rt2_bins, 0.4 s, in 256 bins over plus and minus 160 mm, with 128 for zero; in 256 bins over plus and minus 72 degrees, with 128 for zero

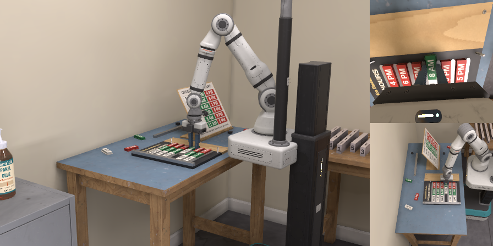R 354 195 33, 1 -1 -100, -99 -12 0, 23. Base. Camera -1015 1860 669, 63 -74 -24, -76 -65 0

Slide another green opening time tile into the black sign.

0 127 141 128 128 128 128 255 128 128 128
